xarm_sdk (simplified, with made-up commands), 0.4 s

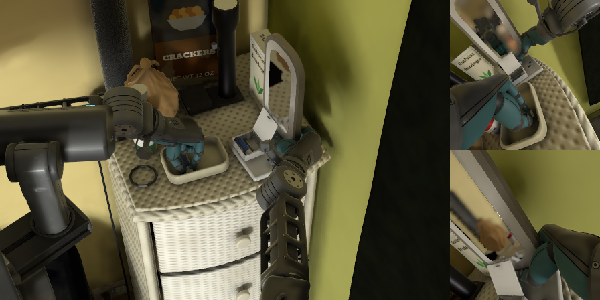R 775 191 44, 31 85 -42, 94 -33 3, 18, tips 13 29 122, 17 61 125, 4 62 124, -13 62 120. L 582 282 22, 4 -1 -100, -96 28 -5, 2, tips 15 -34 125, 16 -57 126, 7 -45 63, -10 -43 56. Base. Camera -44 -521 1171, 45 50 -74, 73 -69 -2
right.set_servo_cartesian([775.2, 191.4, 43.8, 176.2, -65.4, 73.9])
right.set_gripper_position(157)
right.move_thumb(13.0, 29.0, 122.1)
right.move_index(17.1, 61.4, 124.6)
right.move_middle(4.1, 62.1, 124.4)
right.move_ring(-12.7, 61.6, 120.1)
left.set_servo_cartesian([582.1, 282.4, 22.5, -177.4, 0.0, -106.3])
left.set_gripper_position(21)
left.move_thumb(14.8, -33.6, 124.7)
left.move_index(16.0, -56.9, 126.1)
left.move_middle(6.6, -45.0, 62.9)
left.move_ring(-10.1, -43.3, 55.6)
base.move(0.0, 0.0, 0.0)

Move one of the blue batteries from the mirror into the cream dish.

right.set_servo_cartesian([770.7, 191.9, 33.4, 180.1, -65.0, 70.5])
right.set_gripper_position(26)
right.move_thumb(22.4, 62.0, 107.2)
right.move_index(19.6, 38.6, 115.0)
right.move_middle(4.8, 51.2, 120.3)
right.move_ring(-13.1, 59.6, 120.1)
left.set_servo_cartesian([580.7, 282.3, 21.1, -177.5, -0.1, -106.3])
left.set_gripper_position(85)
left.move_thumb(14.6, -28.1, 124.2)
left.move_index(15.0, -61.2, 125.1)
left.move_middle(6.5, -45.0, 62.8)
left.move_ring(-10.2, -43.3, 55.5)
base.move(0.1, 0.0, 0.0)
